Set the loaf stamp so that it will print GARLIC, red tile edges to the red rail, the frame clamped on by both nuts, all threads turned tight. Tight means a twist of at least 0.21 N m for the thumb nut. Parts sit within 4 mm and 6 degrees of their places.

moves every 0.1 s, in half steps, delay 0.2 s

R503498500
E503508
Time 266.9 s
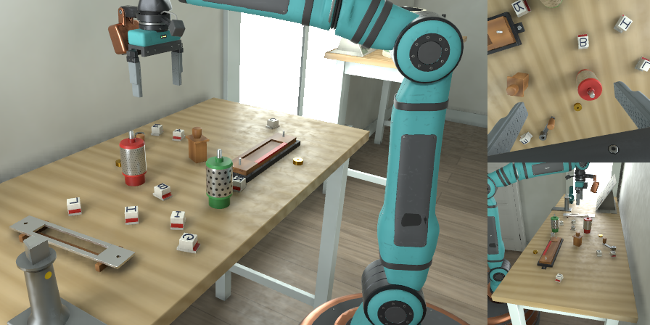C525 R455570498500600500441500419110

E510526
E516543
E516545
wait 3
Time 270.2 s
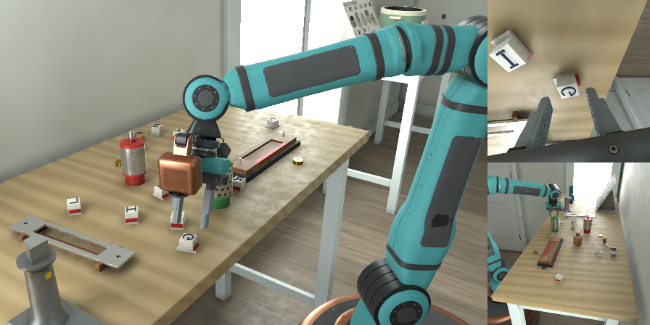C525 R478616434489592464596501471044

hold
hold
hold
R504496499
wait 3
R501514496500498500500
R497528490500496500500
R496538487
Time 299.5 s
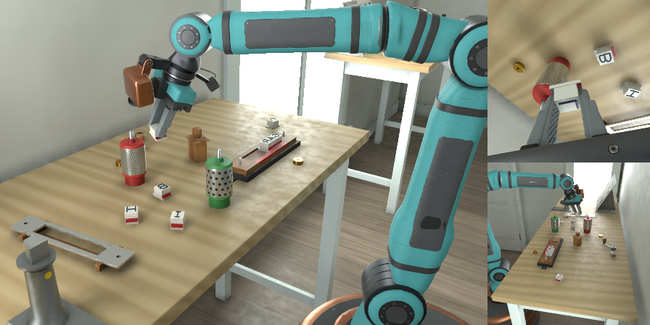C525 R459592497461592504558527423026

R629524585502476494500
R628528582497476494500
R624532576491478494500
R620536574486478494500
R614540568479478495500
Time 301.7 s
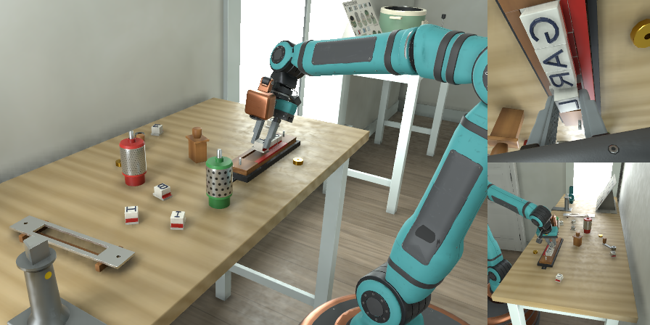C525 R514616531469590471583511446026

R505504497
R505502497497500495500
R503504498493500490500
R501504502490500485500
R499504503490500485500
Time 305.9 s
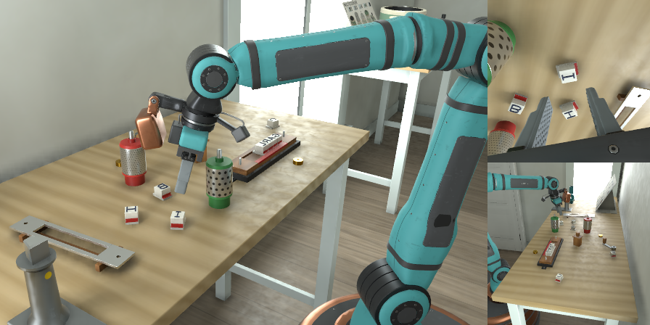C525 R471609452475597500498499400044

R498528500
hold
hold
hold
R498514500500498500500
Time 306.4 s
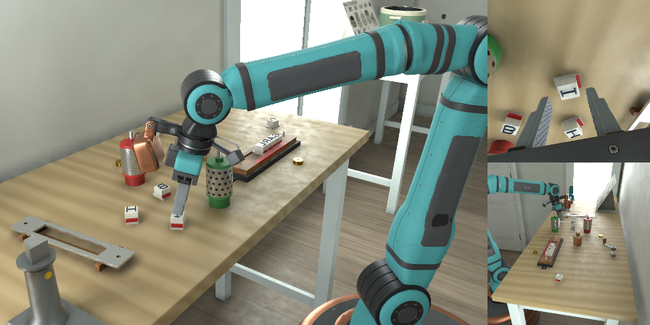C525 R471616452476597501495500400044

R496528500
R494540500
R494538500
R496528500
R496518500
hold
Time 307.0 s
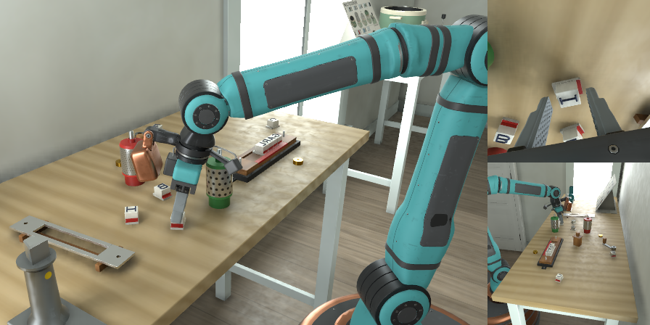C525 R469622452477597501496500400044

R502502500498498500476
hold
hold
R502498500500500500500
R502492500
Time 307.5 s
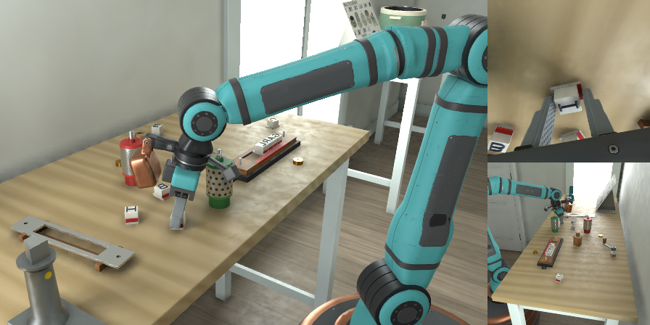C525 R469624452477597500497499400026

R502466500500498502493
R502432502500492504504
R504390508500484508500
R508364516500476510500
R518352532504470512500
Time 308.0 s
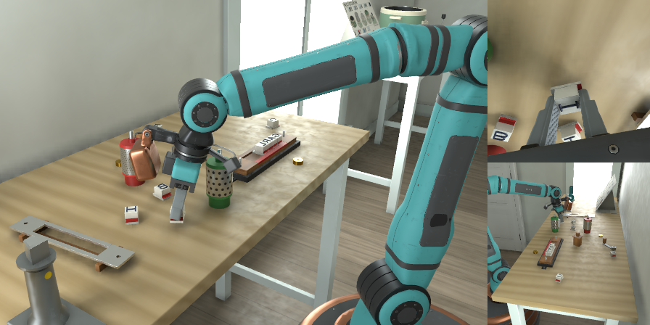C525 R469615452475597499501500400026

R528356549507466514500
R541374576513464513500
R555398599516462512500
R566434619523460509500
R574464632526460505500
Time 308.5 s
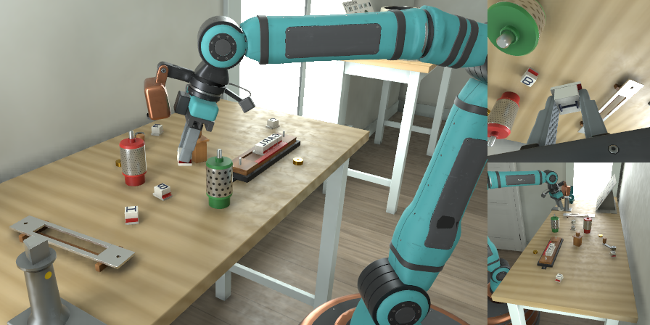C525 R475588464467594497525506403026

R576496638529460501500
R577516639529460496500
R578536637526458492500
R577548635522458489500
R575560628515460488500
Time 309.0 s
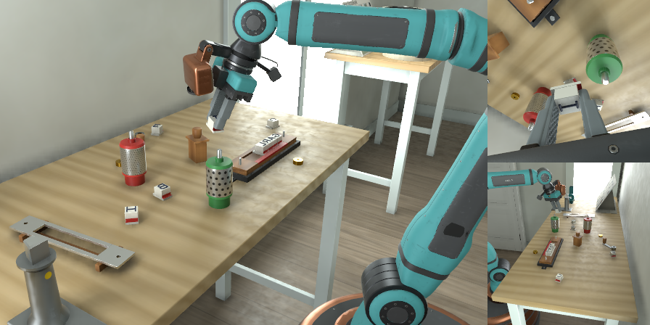C525 R490586492465594504552523418026

R572566622508462486500
R569574613499464486500
R566580604491464486500
R555586588486468488500
R545588569482474489500
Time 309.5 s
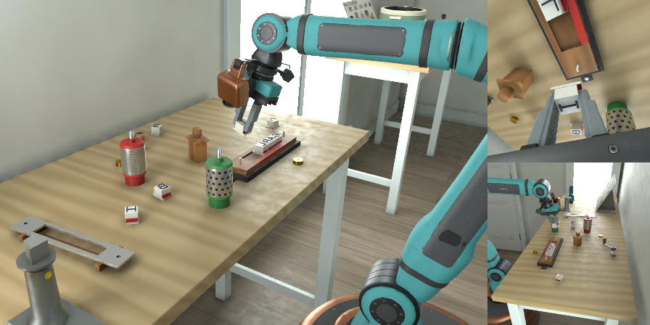C525 R504599517472596498575520437026

R531580544487482493500
R518568522489490495500
R509542506
R503520501
hold
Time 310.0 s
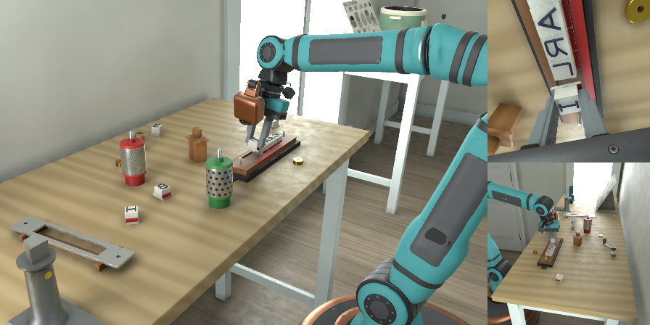C525 R511615526478597486583511446026

hold
R502500499
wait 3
R503500501
R504502502
R505506504
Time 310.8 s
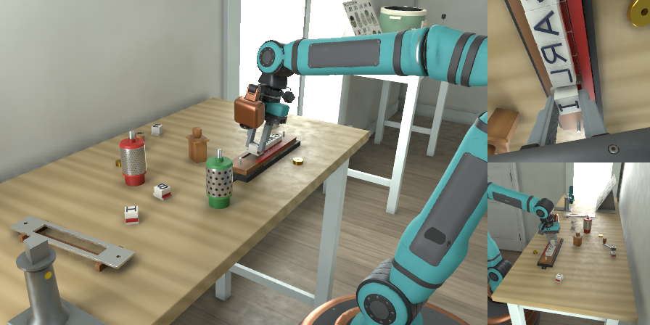C525 R511616526478597486583511446026

R504508502
R504506499
R506504498
R505502497498500497500
R503504498495500492500
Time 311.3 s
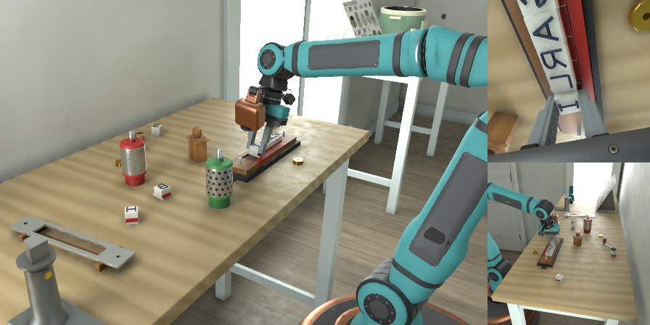C525 R511617527478597486583511446026

R500506500491500487500
R499506503490500485500
R501502504492500488500
R502502503
R504500502498500497500
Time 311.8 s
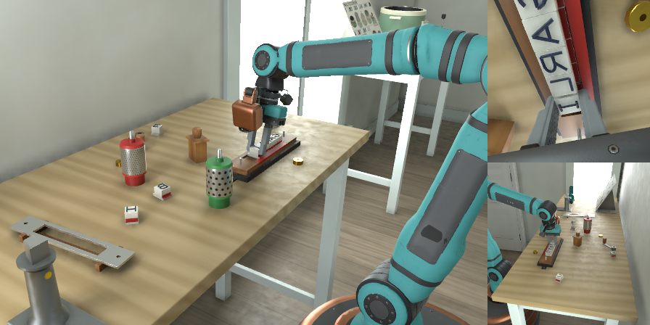C525 R511619527486597481584502445026

R503500501
hold
hold
R503498501500500500518
hold
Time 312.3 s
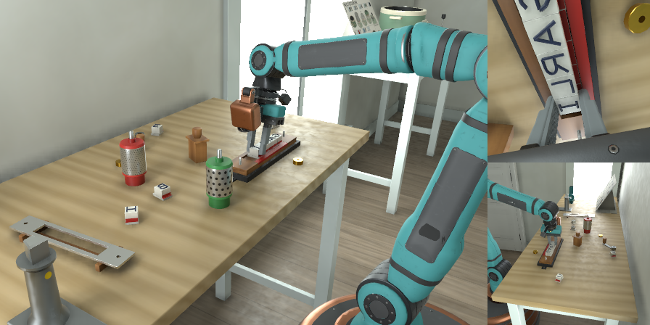C525 R511619527487597480584500445026

hold
hold
R503488501503502501500
R502462506508510502500
R506438524516524506500
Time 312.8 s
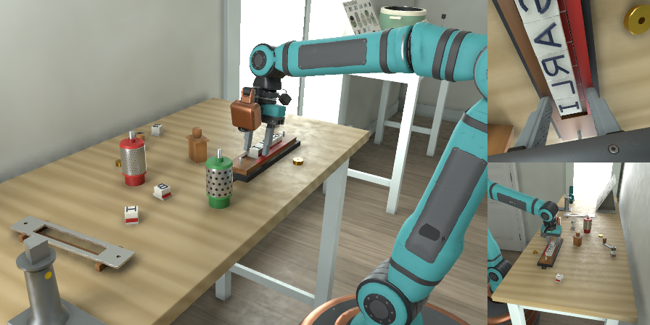C525 R512619527487597480584500445044

R515430558527544508500
R525440588534564513500
R532458608531578513500
R537470616525586514500
R539480615516588515500
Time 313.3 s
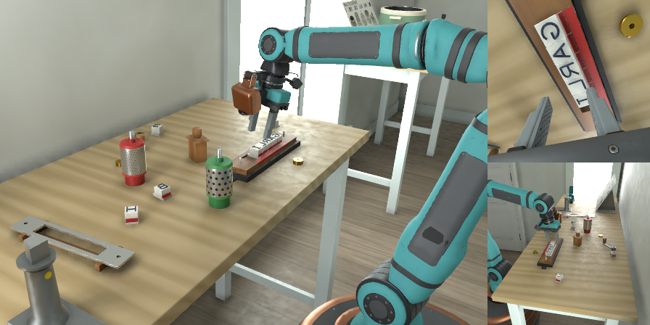C525 R515607540479598502562515423044

R539488613509590515500
R539492609502592516500
R539498609495592517500
R536502609489590519500
R537506610486588522500
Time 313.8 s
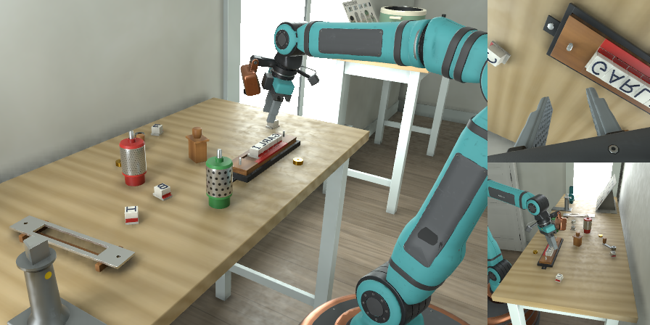C525 R522605563477595522501523403044

R537512612485588524500
R535522611486582526500
R528534605487572527500
R518542589491558526500
R507546561496538518500
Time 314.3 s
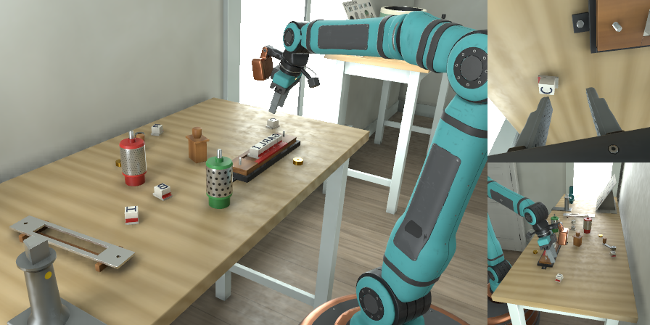C525 R529608586475593526442507419044

R500542534498522510500
R497526514
hold
hold
R501500499
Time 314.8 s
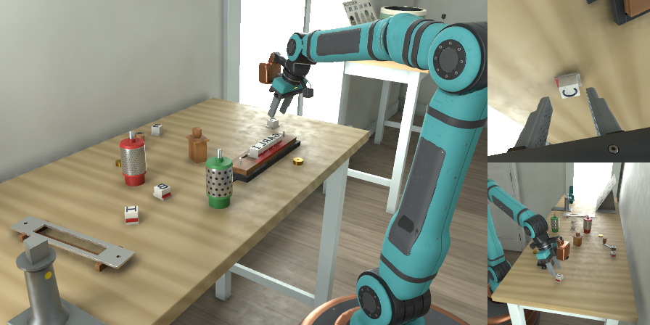C525 R529616594473592528428500430044

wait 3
R500498497
hold
hold
R500498497
hold
hold
R497512500501502501500
R492526503501504501500
R489536506
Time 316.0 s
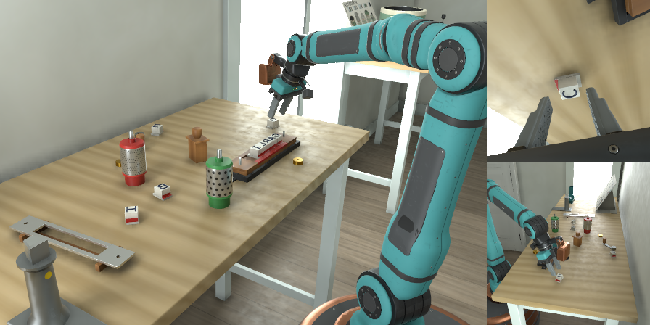C525 R529616594473592528428500430044

R489534509
R493526507
R496518504
hold
R500502500500502500476
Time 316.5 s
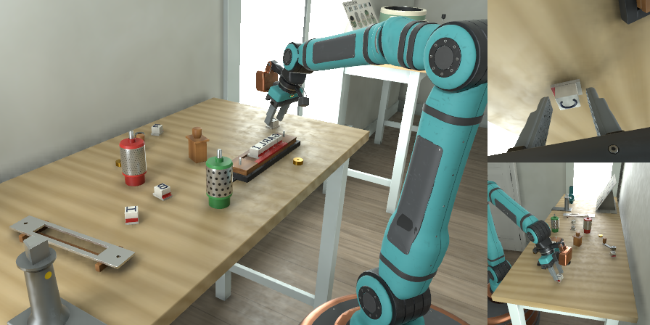C525 R527623596473592529427500431044

hold
hold
hold
R500494497
R500470494500504500493
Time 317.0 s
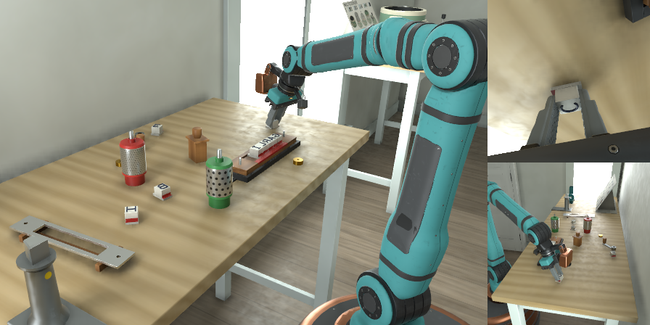C525 R527624596473592529427500432026

R498442485499512499504
R491420454496526499500
R482414420494540500500
R470426388491552508500
R463442370487560515500
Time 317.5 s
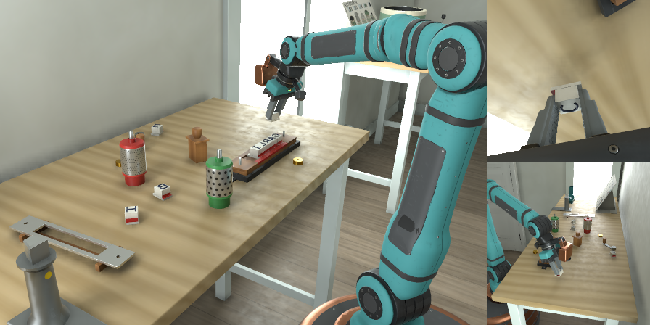C525 R526613591477593530419499442026

R459458360484564523500
R458470355480568528500
R458480352477570528500
R459488352476572527500
R462496356479570519500
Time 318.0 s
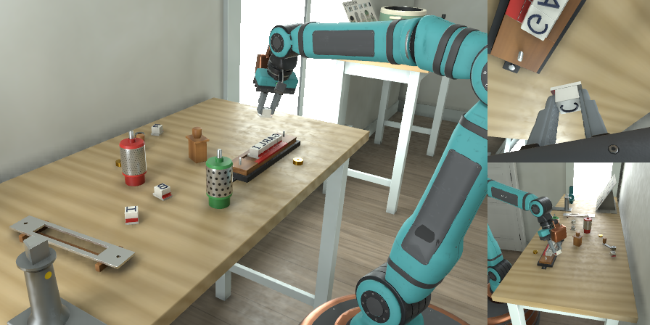C525 R517604562478593530403482485026

R464502362484568509500
R469506374492562497500
R475514389498556486500
R479520400505550480500
R483534412510544475500
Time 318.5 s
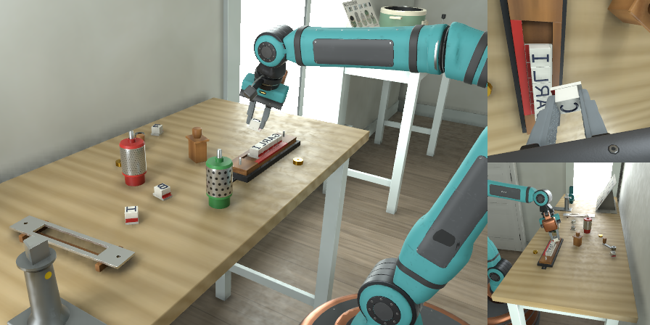C525 R510604535488594531408477533026

R488546429514538472500
R494552454511526477500
R498548476507516484500
R501532490
R502516496
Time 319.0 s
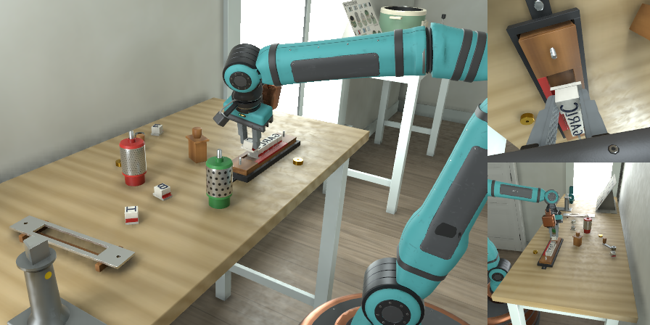C525 R508613522512591539417488554026

R502504499
hold
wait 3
R503500501
R505502504
R506506506
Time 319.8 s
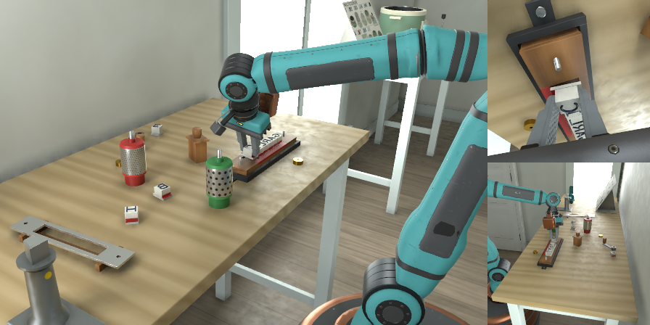C525 R508615521513591539417489555026

R505508504
hold
R505504497
R505504497498500497500
R503504498495500492500
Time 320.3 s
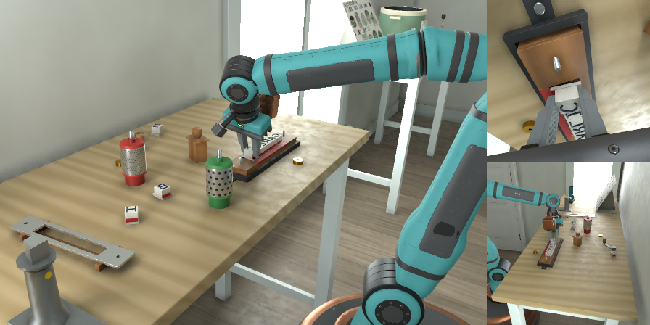C525 R508617522513591539417489555026

R500506500491500487500
R498506501490500485500
R498504501491500487500
R500502500
hold
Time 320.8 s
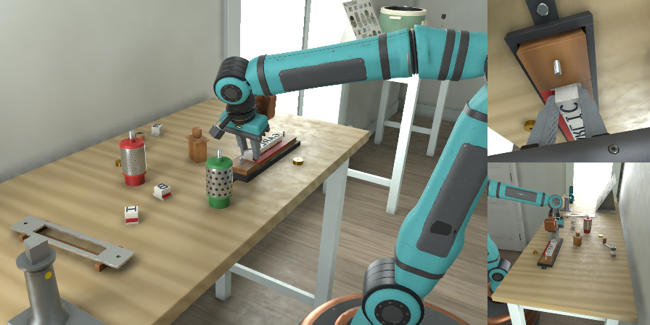C525 R508618522520592534416498555026

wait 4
R503500501
hold
hold
R503500501500500500518
hold
hold
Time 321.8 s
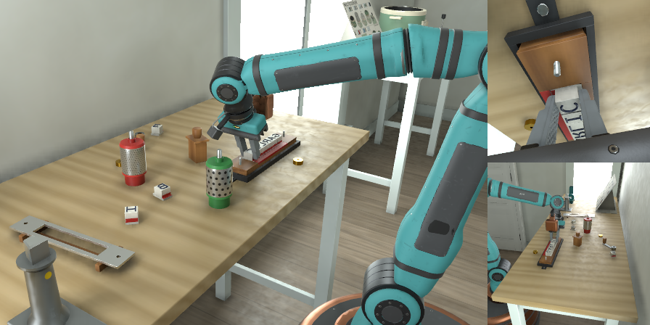C525 R508619522522592533416500555028

hold
hold
R502480499499498503500
R499452498497494507500
R488416486492484517500
R472390471486472530500
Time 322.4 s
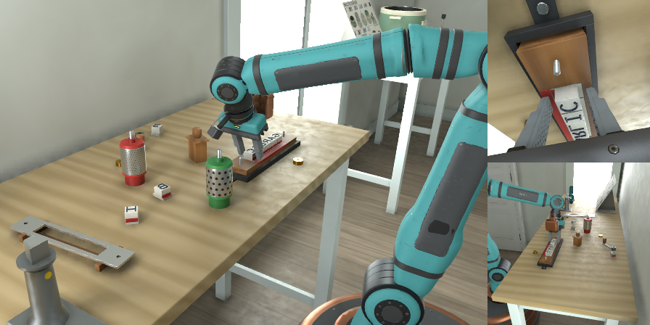C525 R508616522521592533416500554044

R449384447483460538500
R430394422482452542522
R411420403483446539500
R401442389485444536500
R397464382487440532500
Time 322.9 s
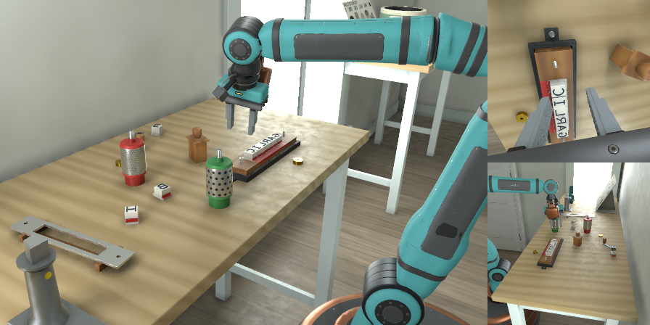C525 R497595511490597524406483530044

R396478377492438525500
R397492375495438519500
R397500375501438512500
R398508376504438508500
R400514379508438503500
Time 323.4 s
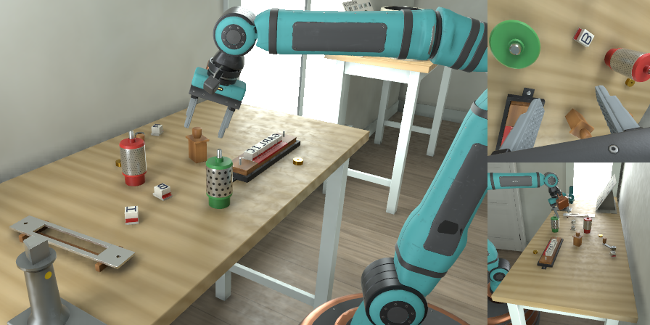C525 R478591489468594510405469494066

R402520378512440500500
R402524381515440498500
R404530381519442495500
R404534385523444494500
R404538387527448496500
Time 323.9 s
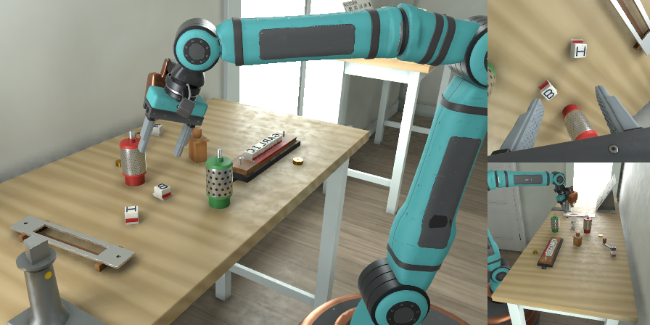C525 R455594462465594503419472448066

R404540391530450498500
R406544396531454498500
R408550400533458500500
R416554413530466502500
R428556431527472503500
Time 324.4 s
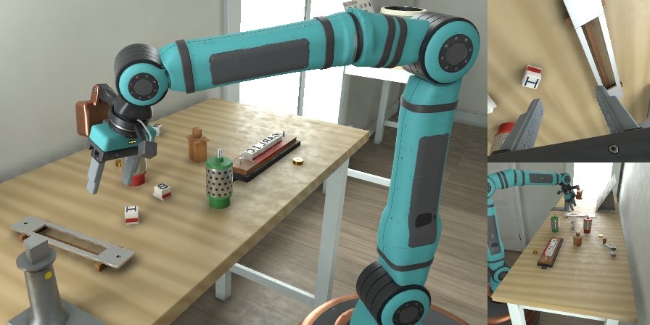C525 R435603440466593511442489419066

R446554456519480504500
R463548480513488502500
R479536495505494502500
hold
hold
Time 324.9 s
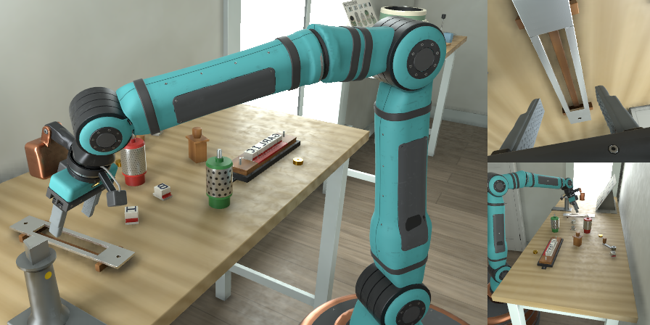C525 R423614431463591519454500411066

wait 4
R503496501
hold
hold
R498508505
R493522508
R489530510
R488530508
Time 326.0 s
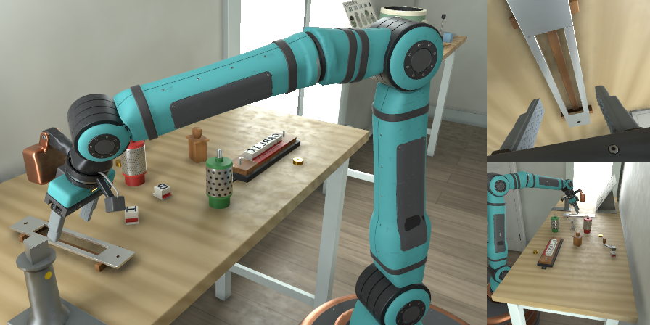C525 R423616431462591519455500411066

R492520506
R496514505
hold
R503502501500500500474
hold
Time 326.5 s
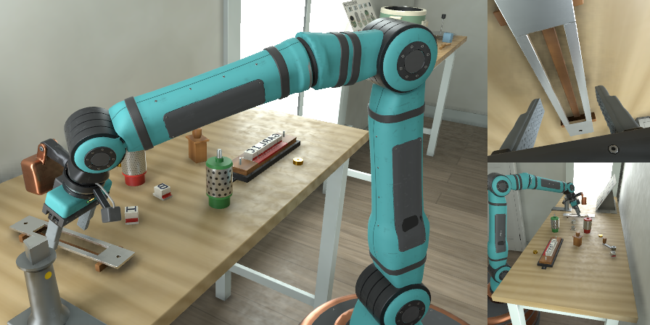C525 R420622432462591519455500411066

hold
hold
R503492501
R503466501500502500492
R507434505500508500500
R518396518498516501500
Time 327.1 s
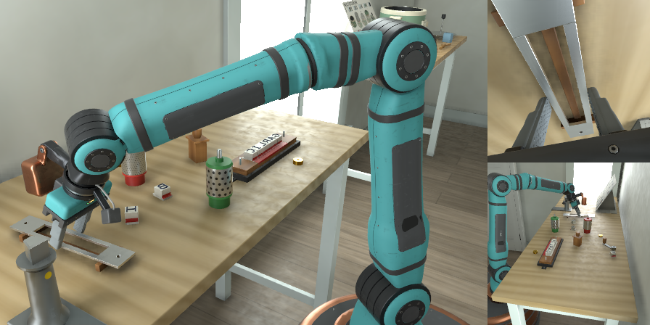C525 R420622432463591519455500411047

R533374532498524501500
R552370556497532504500
R570380572498536504500
R583398589498540504500
R593414600498542501500
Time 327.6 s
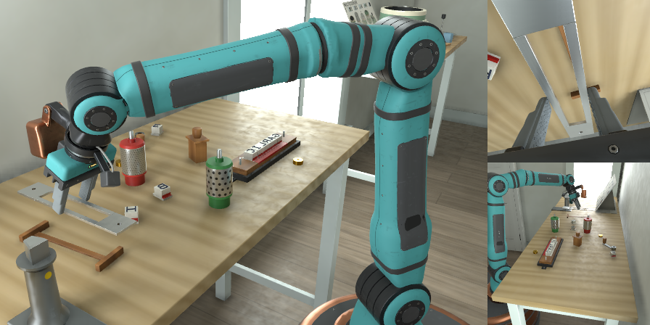C525 R426601438465591523442498419047

R600432606498546501500
R604444611497548503500
R608454613497550503500
R610462616498550503500
R611470617499552504500
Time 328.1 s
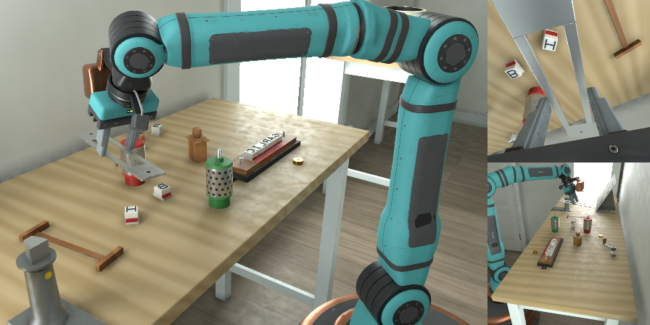C525 R445585459471591531420495441047

R612478618500552504500
R613484620500552504500
R612490618499552504500
R614496618501554503500
R614500617501554502500
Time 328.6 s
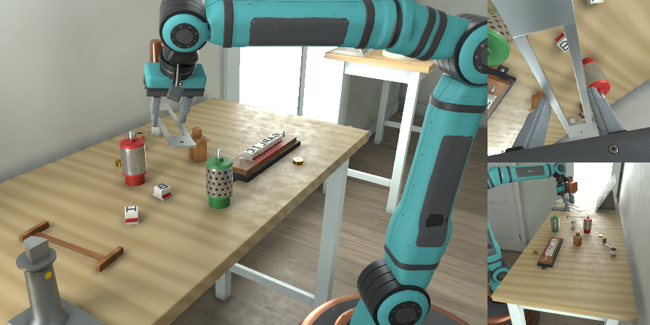C525 R468580484481591538404491474047

R614508617502552502500
R612514617502550504500
R612524616502550504500
R611532614502548504500
R607544610503546504500
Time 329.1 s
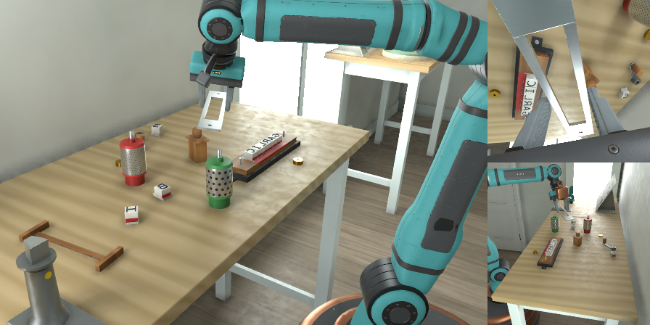C525 R491581508494590542401488511047

R603556605503544503500
R594576596503540503500
R583590583503536501500
R563600560503530501500
R542598540503524501500
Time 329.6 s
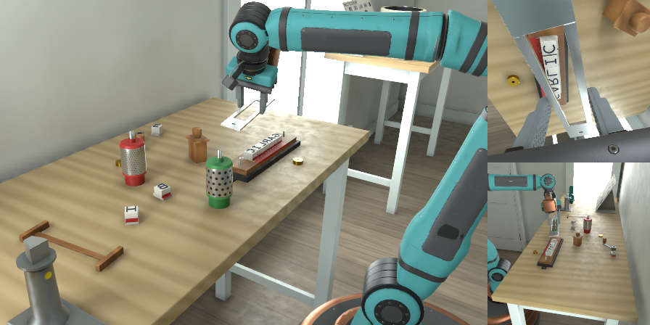C525 R512592530505590543410485541047

R522586520503518501500
R511566510
R504540502
hold
hold
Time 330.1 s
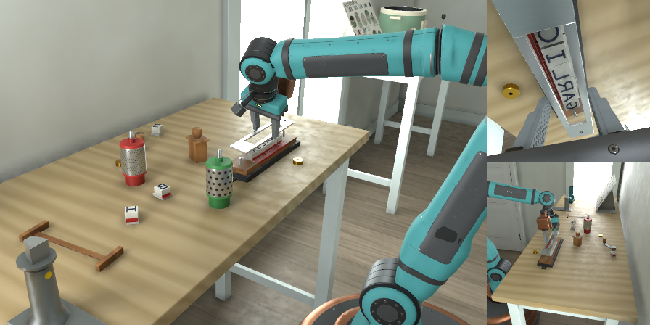C525 R518610537511589543417484554047

hold
hold
hold
hold
R501498497
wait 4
R503502498
